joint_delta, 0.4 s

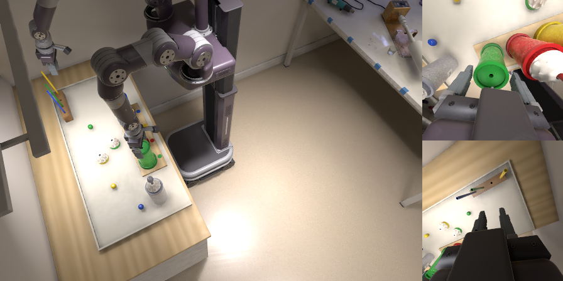R joints 8 55 10 76 -3 29 12, 583 -265 1082, 17 -5 -98, -30 -96 -1, 31. L joints 10 57 14 112 0 -3 -39, 371 240 976, -1 0 -100, -49 -87 0, 86. Torso joints 941. Base. Camera 362 883 2101, -22 -42 -88, -89 46 0

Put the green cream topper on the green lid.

R468539475440473548577500 L499456487528510529490500
